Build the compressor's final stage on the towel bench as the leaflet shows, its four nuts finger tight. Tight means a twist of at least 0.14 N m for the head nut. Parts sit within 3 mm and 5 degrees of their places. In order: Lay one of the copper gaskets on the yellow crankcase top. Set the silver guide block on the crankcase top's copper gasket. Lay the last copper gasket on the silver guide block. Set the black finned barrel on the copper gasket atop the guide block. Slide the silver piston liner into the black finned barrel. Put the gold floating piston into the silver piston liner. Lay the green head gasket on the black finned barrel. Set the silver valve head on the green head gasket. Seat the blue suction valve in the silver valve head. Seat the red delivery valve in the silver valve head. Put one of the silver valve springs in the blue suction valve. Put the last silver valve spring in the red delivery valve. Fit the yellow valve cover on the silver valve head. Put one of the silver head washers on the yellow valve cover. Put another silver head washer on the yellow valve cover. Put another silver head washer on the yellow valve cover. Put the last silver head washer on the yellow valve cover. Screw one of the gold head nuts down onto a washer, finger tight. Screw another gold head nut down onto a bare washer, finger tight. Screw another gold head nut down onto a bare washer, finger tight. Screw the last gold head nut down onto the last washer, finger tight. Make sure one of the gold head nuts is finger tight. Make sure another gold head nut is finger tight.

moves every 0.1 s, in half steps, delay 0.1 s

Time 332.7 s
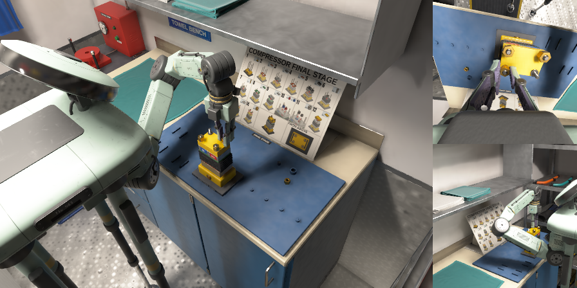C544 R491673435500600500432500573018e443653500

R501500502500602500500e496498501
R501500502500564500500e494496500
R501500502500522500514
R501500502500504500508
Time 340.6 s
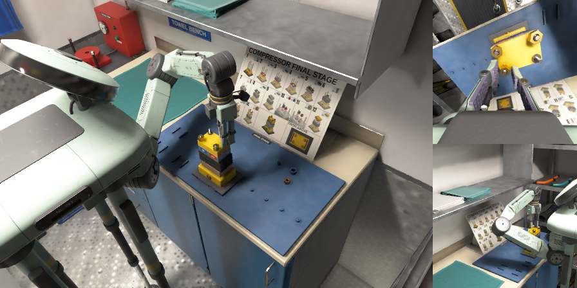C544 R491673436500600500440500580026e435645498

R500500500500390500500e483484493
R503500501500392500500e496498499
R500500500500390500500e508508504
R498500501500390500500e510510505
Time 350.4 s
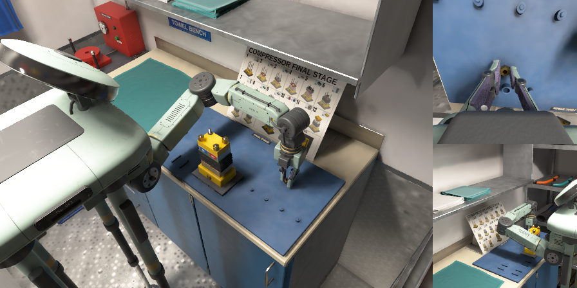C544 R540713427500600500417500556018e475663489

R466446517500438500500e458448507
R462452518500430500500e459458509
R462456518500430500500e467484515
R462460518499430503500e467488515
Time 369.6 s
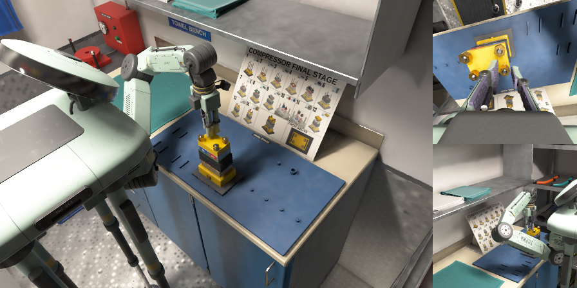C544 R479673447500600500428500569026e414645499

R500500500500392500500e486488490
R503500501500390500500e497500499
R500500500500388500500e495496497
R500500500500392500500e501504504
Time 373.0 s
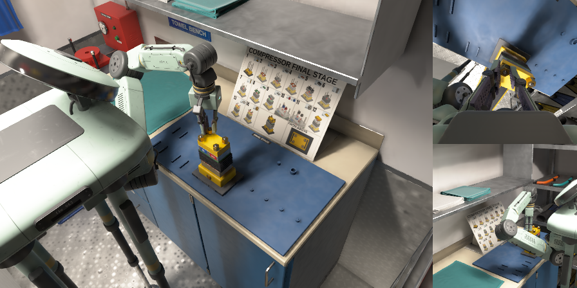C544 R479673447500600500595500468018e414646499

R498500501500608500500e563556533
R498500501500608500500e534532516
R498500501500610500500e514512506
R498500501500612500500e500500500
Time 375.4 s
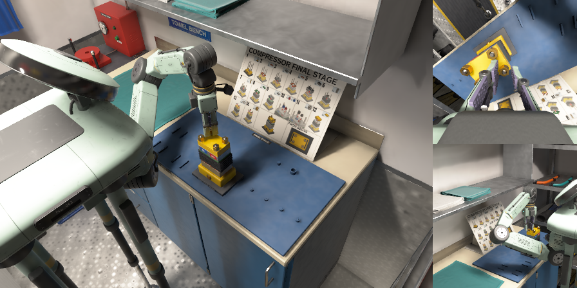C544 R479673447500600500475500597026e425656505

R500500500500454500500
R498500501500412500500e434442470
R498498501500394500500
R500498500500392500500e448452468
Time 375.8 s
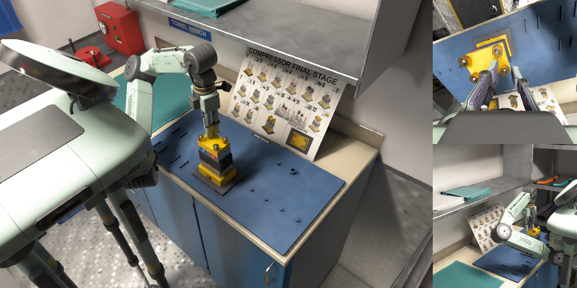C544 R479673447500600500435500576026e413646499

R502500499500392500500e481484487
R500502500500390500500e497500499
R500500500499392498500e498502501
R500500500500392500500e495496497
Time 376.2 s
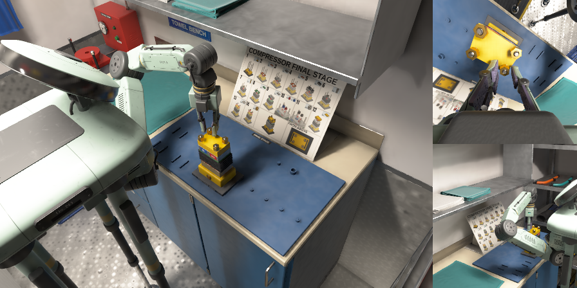C544 R479673447500600500400500504026e411643497

R500500500500390500500e505504503
R500500500500390500500e506504505
R500500500500392500500e500500500
R500500500500390500500e503502501
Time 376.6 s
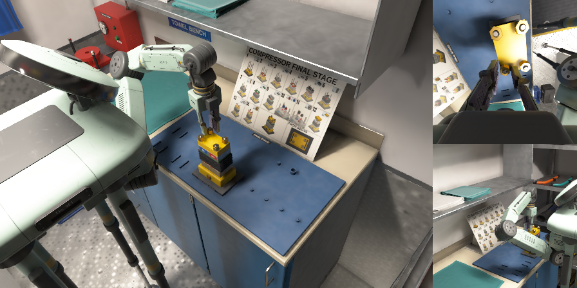C544 R479673447500600500431500428026e411643497

R500500500500392500500e503502501
R500500500500392500500e497496497
R500500500500390500500e500500500
R500500500500390500500e503504503
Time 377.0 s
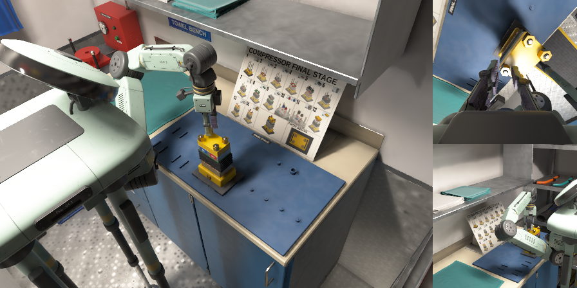C544 R479673447500600500507500400026e411643497

R500500500500392500500e500500500
R500500500500392500500e495496497
R500500500500390500500e503502501
R500500500500398500500e503504503
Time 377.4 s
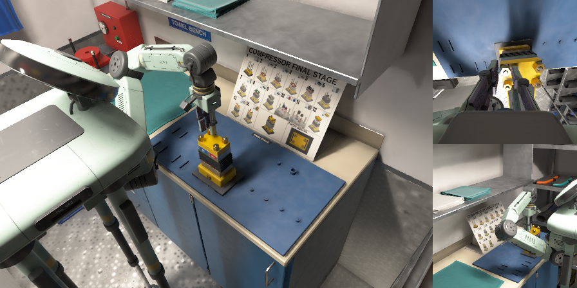C544 R479673447500600500579500438026e411643497

R500500500500436500500e501502502
R500500500
hold
hold
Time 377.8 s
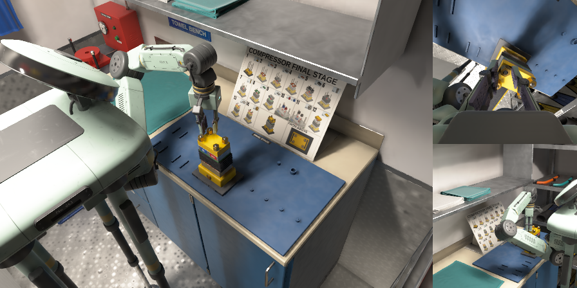C544 R479673447500600500596500472026e411643498

R500500500500500500483
hold
hold
hold
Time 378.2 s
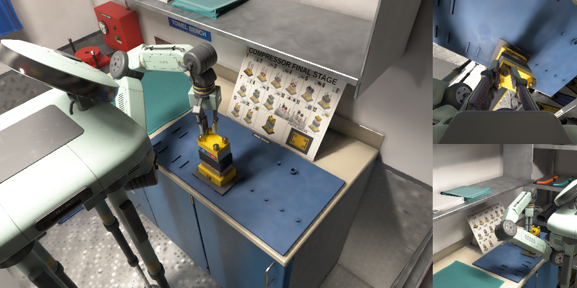C544 R479673447500600500596500472018e411643497

hold
hold
hold
hold
R498500501500546500500
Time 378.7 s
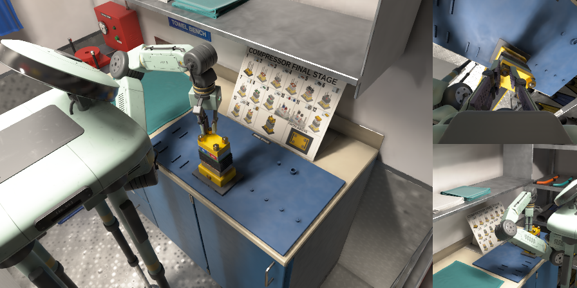C544 R479673447500600500596500472018e411643497

R498500501500594500500
R498500501500610500500e560554532
R498500501500610500500e532530515
R498500501500612500500e513514507
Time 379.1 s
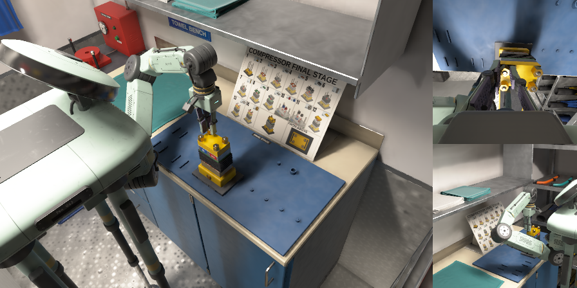C544 R479673447500600500559500419018e422653504

R498500501500608500500e500500500
R498500501501610502500e497496499
R498500501501610502500e503502501
R499500503501610502500e500500500
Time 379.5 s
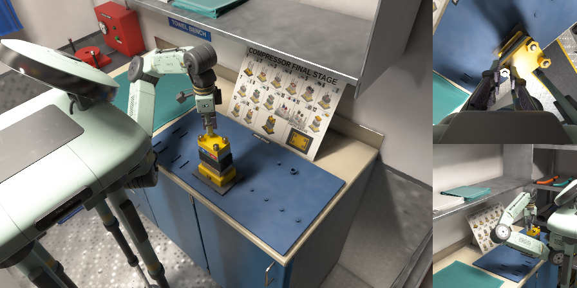C544 R479673447500600500480500402018e423654504

R497500503500610500500e496500499
R499500503500610500500e500500500
R499500503501608502500e495494497
R499500503502612499500e495494497
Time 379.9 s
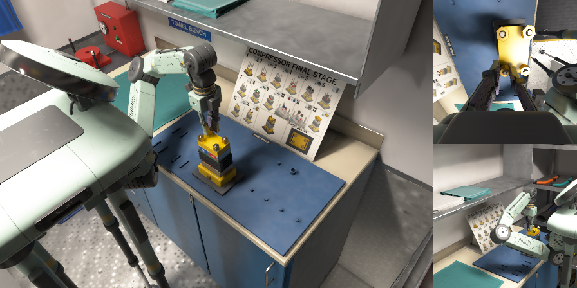C544 R479673447500600499414500449018e422653504

R499500503502610499500e500500500
R499500503502610499500e504502501
R499500503502608499500e499498498
R499500504502610499500e497498499
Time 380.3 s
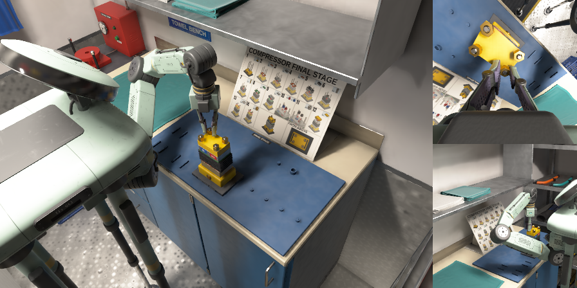C544 R479673447500600500404500529018e422654504

R499500504502612499500e503504501
R499500504502610499500e499498498
R501500502502604499500e497496499
R501500502502562499500
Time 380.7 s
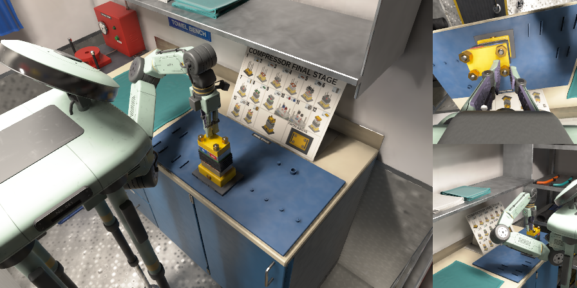C544 R479673447500600500457500590018e423654504

R501500502500524500515
R501500502500504500508e497498499
hold
hold
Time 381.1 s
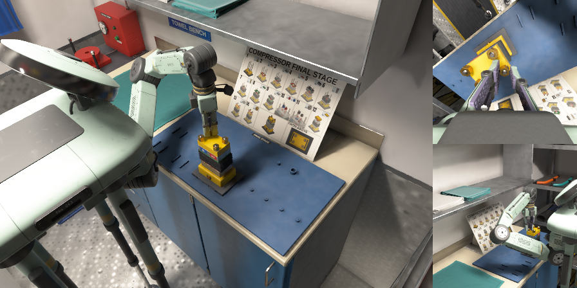C544 R479673447500600500475500597026e423654504

R500500500500492500500
R500500500500454500500
R500498500500412500500e435442468
R498498501500394500500
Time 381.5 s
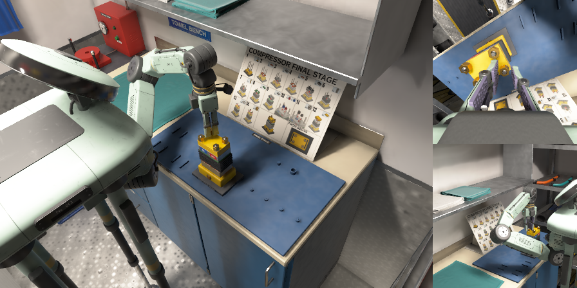C544 R479673447500600500452500588026e416648501

R500500500500392500500e466470479
R500500500500392500500e495496497
R503500501500390500500e500500500
R500500500500390500500e495496497
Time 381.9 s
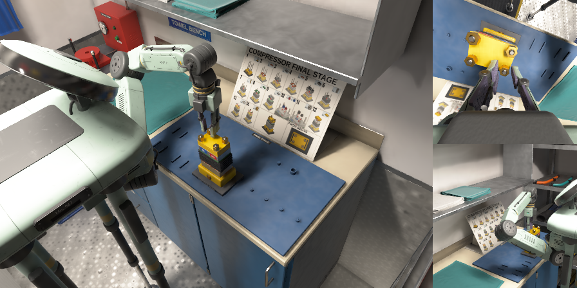C544 R479673447500600500403500524026e411644498

R500500500500390500500e501502502
R500500500500392500500e501502502
R500500500500390500500e497498499
R500500500500390500500e500500500
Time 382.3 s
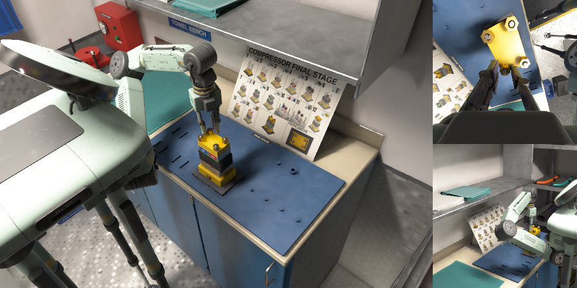C544 R479673447500600500417500445026e411643497

R500500500500388500500e503502501
R500500500500388500500e500500500
R500500500500390500500e497496497
R500500500500392500500e503504503
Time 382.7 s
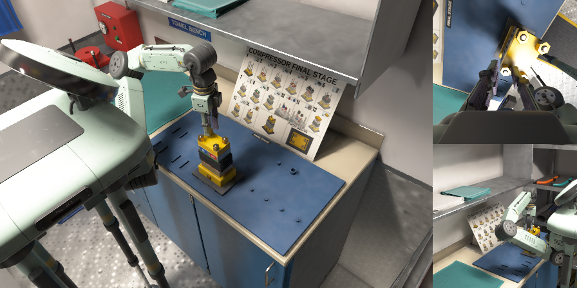C544 R479673447500600500486500401026e411643497

R500500500500390500500e505504503
R500500500500390500500e499498498
R500500500500390500500e495496497
R500500500500390500500e501502502
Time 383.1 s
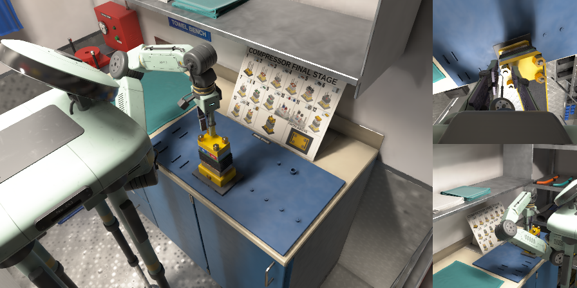C544 R479673447500600500564500423026e411643497

R500500500500398500500e506506505
R500500500500436500500e506506505
hold
hold
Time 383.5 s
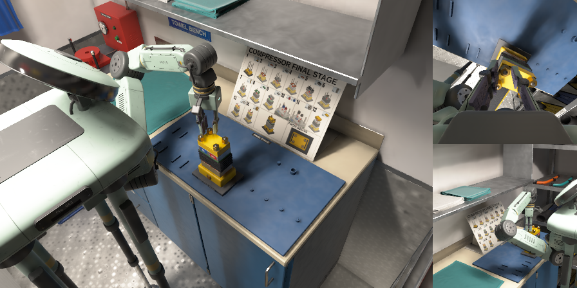C544 R479673447500600500596500472026e411644498

R500500500500500500500
R500500500500500500483
hold
hold
hold
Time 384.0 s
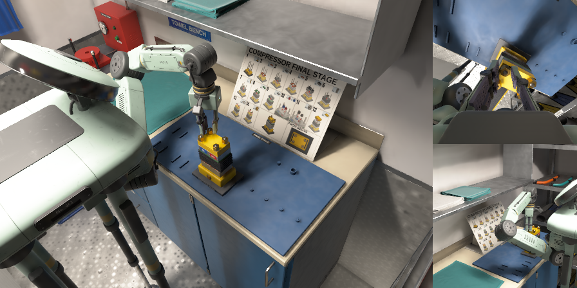C544 R479673447500600500596500472018e411644498

hold
hold
hold
hold
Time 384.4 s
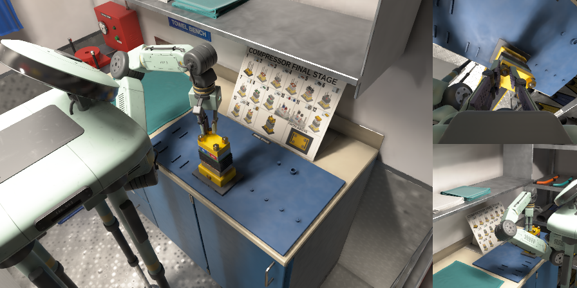C544 R479673447500600500596500472018e411644498

R498500501500546500500
R498500501500592500500
R498500501500612500500e563556533
R498500501500610500500e532530515
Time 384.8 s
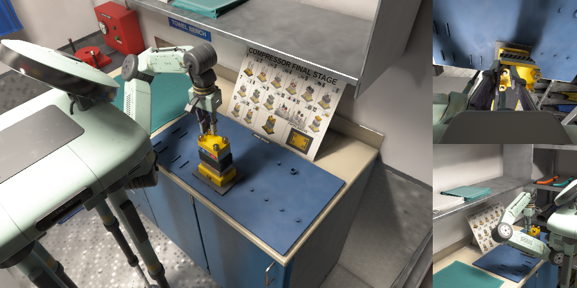C544 R479673447500600500568500426018e421652503

R498500501500610500500e505506503
R498500501501612502500e500500500
R498500501501610502500e503502501
R498500501500610500500e498500501
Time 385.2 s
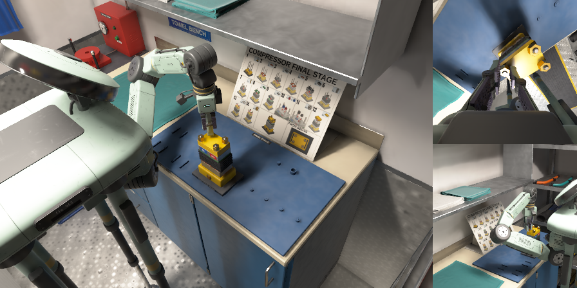C544 R479673447500600500491500400018e423654504

R499500503500610500500e496498499
R499500503501610502500e500500500
R499500503503610501500e505504503
R499500503502612499500e496496499
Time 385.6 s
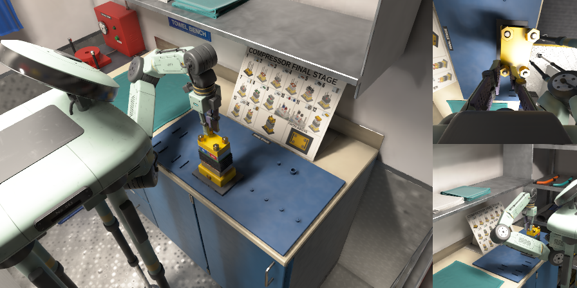C544 R479673447500600500420500441018e423654504

R499500503500610500500e493496498
R499500503500608500500e500502500
R499500503502608499500e504504501
R499500503502610499500e498498501
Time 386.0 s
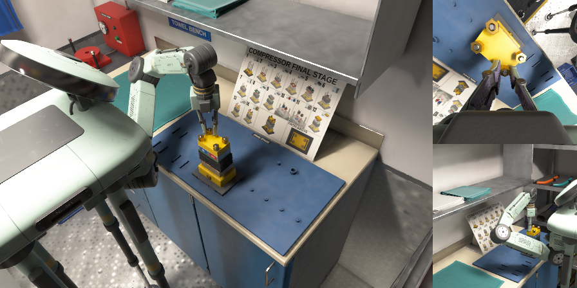C544 R479673447500600500402500519018e423654504

R499500504500610500500e497498499
R499500504500612500500e495496497
R499500504502612499500e495496497
R501500502502604499500e503500501
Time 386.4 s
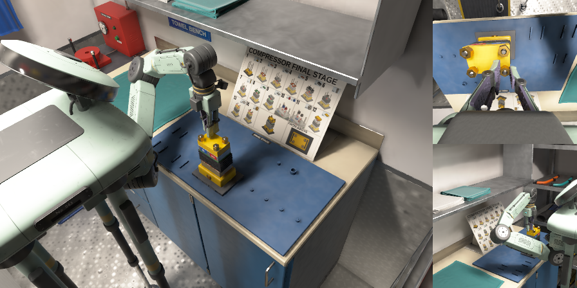C544 R479673447500600500449500586018e422654504

R501500502500564500500
R501500502500522500515e503502501
R501500502500502500508
hold
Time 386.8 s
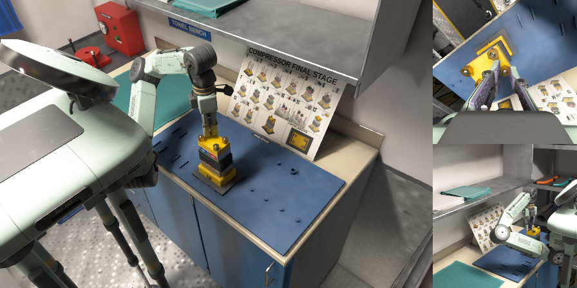C544 R479673447500600500475500597018e423654504

hold
hold
hold
hold
hold
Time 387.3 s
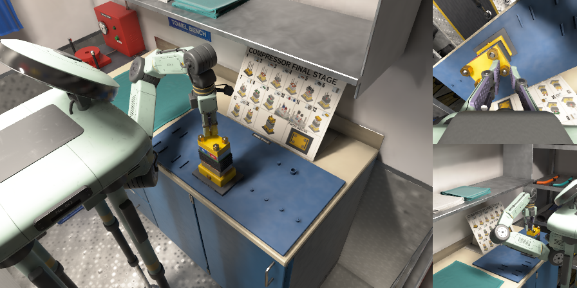C544 R479673447500600500475500597025e423654504

R500500500500492500500
R500500500500454500500
R498500501500412500500e435444468
R498500501500394500500
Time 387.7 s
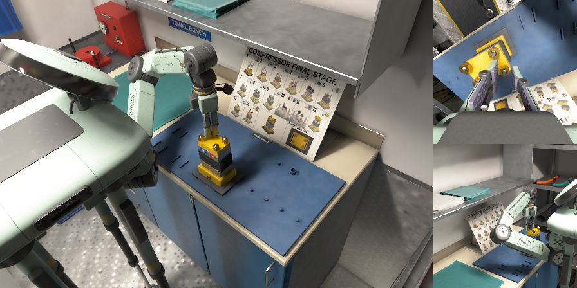C544 R479673447500600500453500588026e416648501

R500498500502392499500e458460471
R501500502500392500500e494494495
R501500502499392498500e502506506
R500500500500392500500e498500501
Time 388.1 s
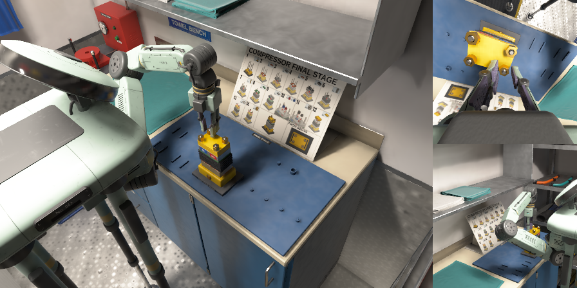C544 R479673448500600500403500524026e411644498

R499500498500392500500e497496497
R500500500500392500500e501502502
R499500503500398500500e504506505
R498500501500436500500e504506505
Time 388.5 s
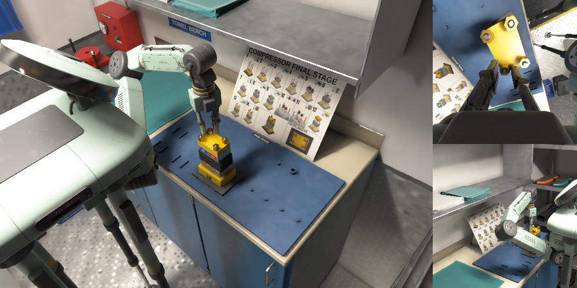C544 R479673448500600500417500445026e411644498

R500500500500478500500
hold
hold
R500500500500502500483
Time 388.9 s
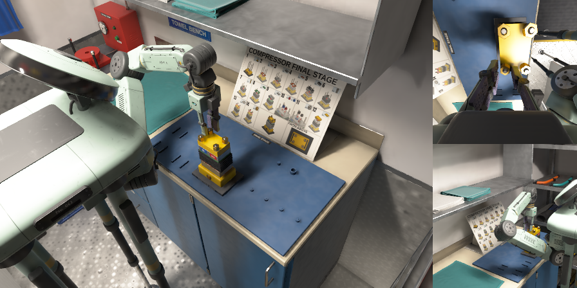C544 R479673448500600500428500430026e411644498

hold
R500500500500500500500
hold
hold
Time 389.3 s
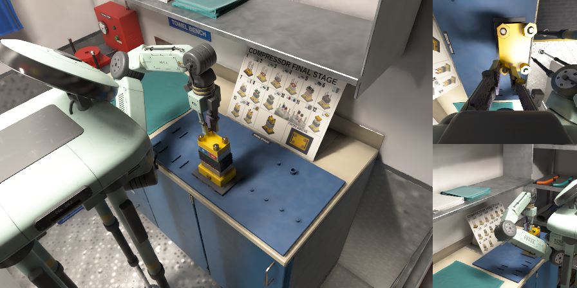C544 R479673448500600500428500431018e411644498

hold
hold
hold
R502500499500540500500
R503500501500580500500
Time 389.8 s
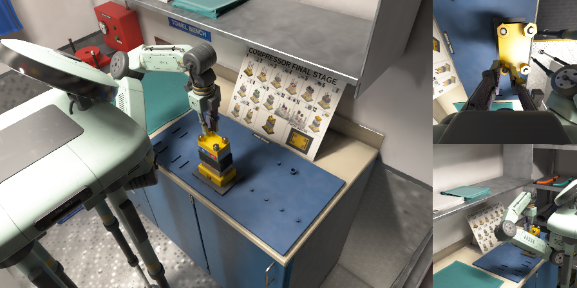C544 R479673448500600500426500433017e414646500

R502500499500594500500e560554530
R502500499500586500500e531528513
R500500500500554500500
R500500500500522500500
